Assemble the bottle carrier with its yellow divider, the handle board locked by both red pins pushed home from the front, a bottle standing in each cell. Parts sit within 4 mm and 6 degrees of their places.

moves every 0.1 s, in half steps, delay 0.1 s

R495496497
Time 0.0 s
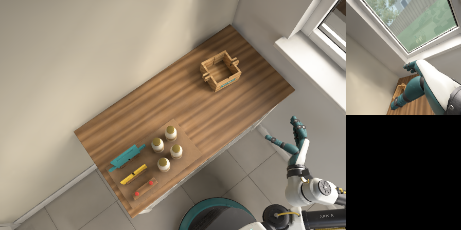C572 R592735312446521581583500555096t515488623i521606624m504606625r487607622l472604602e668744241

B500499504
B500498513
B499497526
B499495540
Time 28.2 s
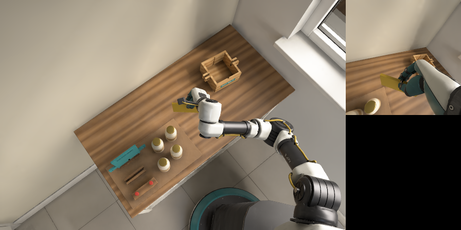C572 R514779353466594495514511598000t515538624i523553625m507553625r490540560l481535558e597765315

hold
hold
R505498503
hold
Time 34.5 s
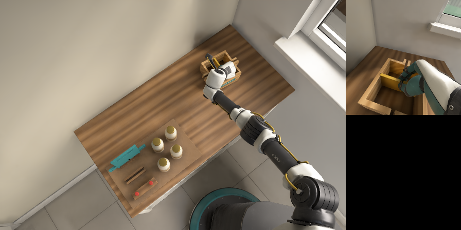C572 R559824417485591539590495544000t515538624i523553625m507553625r490540560l481535558e577760315

R480494477
R478494477
R478494477
R477494479
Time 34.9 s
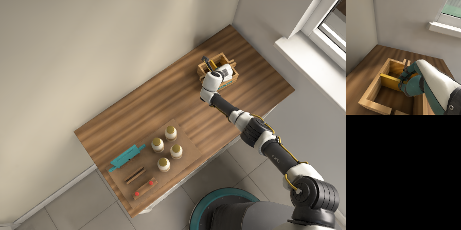C572 R554824413485591539590495544000t515538624i523553625m507554625r490540560l481535558e577762314

R481494481
R486494486
hold
hold
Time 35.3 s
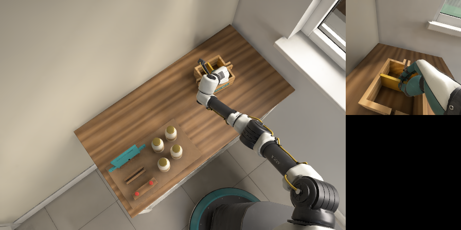C572 R551824411485591539590495544000t515538624i523553625m507554625r490540560l481535558e576763313

hold
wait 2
R502496498
hold
hold
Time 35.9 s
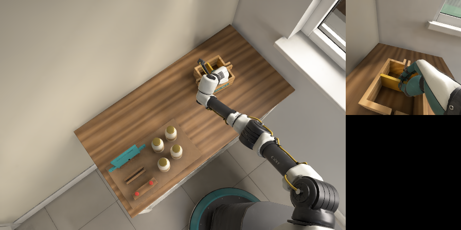C572 R551824411485591539589496544000t515538624i523553625m507553625r490540560l481535558e576763313

hold
R501494496t501509497i499495498m499495498l500500501
Rt499500500i500499500m500499500l500501500
Rt500498500i500502500m500502500l501500500
R501494496t500496500i500504500m500504500l501500500
Rt500493500i501513501m500510499r500500502l500501500
Rt500492500i500510500
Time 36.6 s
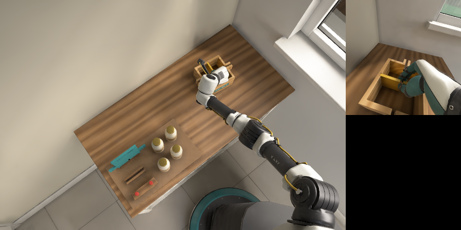C572 R550824411485591539589496544007t515534624i523556626m507557626r490540560l480535559e576763313

Rt500497500i500506499m500506500r500500504
Ri500500499m499501500l500501500
Rl500501500
R502480498t500491500i500509500m500509500r500500502l500501500
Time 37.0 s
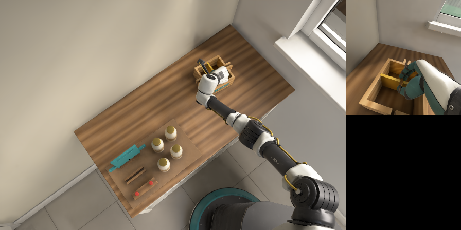C572 R550824411485591539589496544020t515529624i523564625m507564625r490540564l480537559e576763313

R501456496m500510500l500501500
R490438487499496496500i500508500l500501500
R467434471494488491500
R442434452492480485500l500501501
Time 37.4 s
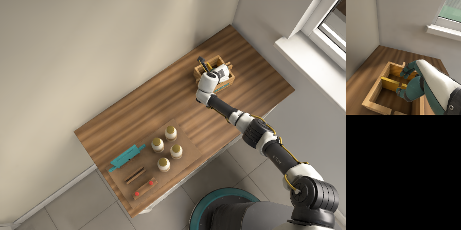C572 R549816410486591538588494546037t515521624i524572625m506573625r490540566l479538559e581763314

R425436437489472481500
R415442424489468480500
R412446417491464479500
R414456416491464481500
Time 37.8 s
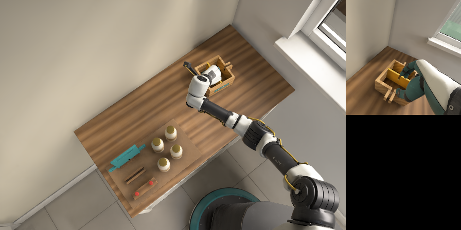C572 R536805398491595530578488561038t515520624i524573625m506574625r490540566l479539560e579765312

R414460414491464481500
R412464415493464483500
R411466413494464485500
R411468413494462487500
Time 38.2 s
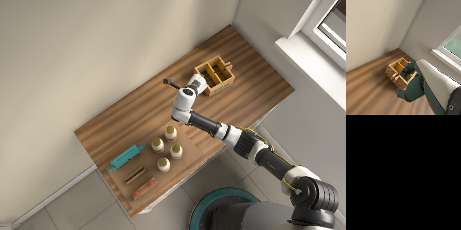C572 R515796379498597523555482582038t515520624i524573625m506574625r490540566l479539560e567770300

R411468413492462487500
R413470412492462487500
R413470412492462485500
R415472408490462485500
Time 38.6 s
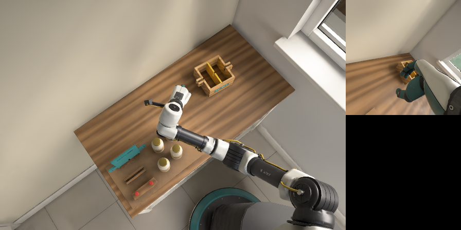C572 R497790360502599517529483594038t515520624i524573625m506574625r490540566l479539560e554770289

R417472408490462487500
R416474406490462487500
R416476406490460487500
R418478404492460487500
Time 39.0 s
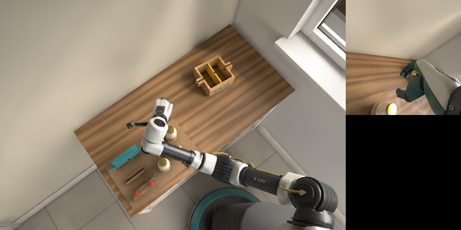C572 R479785341509599512500488599038t515520624i524573625m506574625r490540566l479539560e542766276

R416482406492460489500
R412488405494458489500
R412496406496456490500
R414504406499456492500
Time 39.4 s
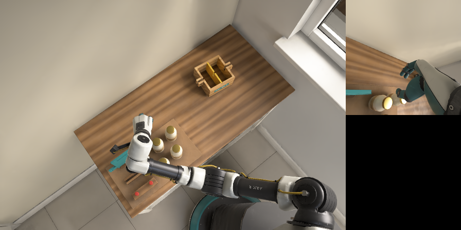C572 R462783322515598510470495595038t515520624i524573625m506574625r490540566l479539560e533759264

R419508411499458494500
R429510422500464498500
R448510439500472500500
R469508460500482500500
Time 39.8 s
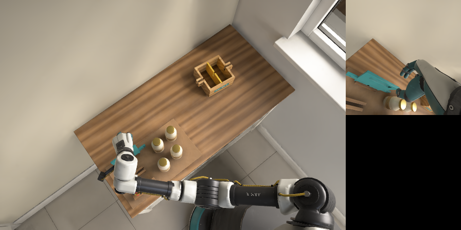C572 R446785305515598514445497583038t515520624i524573625m506574625r490540566l479539560e528753256

R489500481
hold
R502496500
hold
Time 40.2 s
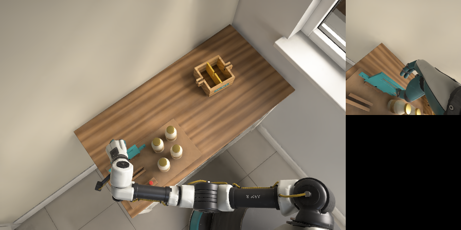C572 R443786302515598515440497580038t515520624i524573625m506574625r490540566l479539560e527752255

hold
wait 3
R502498500
hold
hold
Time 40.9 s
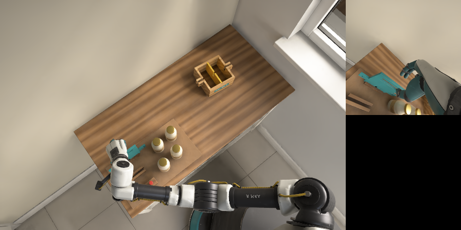C572 R443786302515598515440497580038t515520624i524573625m506574625r490540566l479539560e527752256

hold
R504508497500498500500t500504500i500495500m500495500
R504520497
R504530497t500504500i500495500m500495500
R504528497t500504500i500495500m500495500
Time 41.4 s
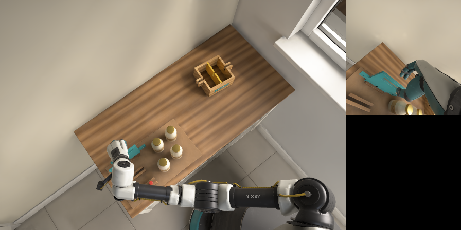C572 R443790302515598515440497580030t515524624i524568625m506569625r490540566l479539560e528754256

R504528497i500495500m500495500
R502524498t500503500i500495500m500495500
R502514498t500503500i500495500m500495500
R502502498t500504500i500495500m500495500
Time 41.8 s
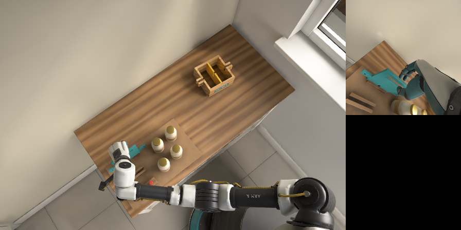C572 R443795302515598515440497580021t515527624i524563625m506564625r490540566l479539560e529755256

Rt500504500i500495500m500495500
Rt500504500i500495500m500495500
R504496497500498500500t500504500i500495500m500495500
Rt500504500i500494500m500495500
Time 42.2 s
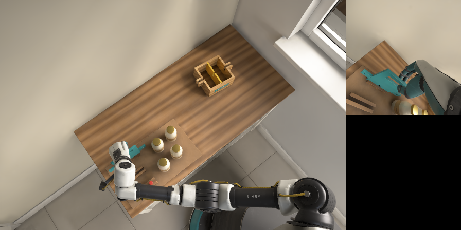C572 R443796302514598515440497580011t515531624i524557626m506558625r490540566l479539560e529755256

Rt500504500i500494500m500495500
Rt500502500i500497500m500495500
Rt501511496i498495497m500496497r500500499l500500499
Rt502523491i497490495m499492494r500500497l500500498
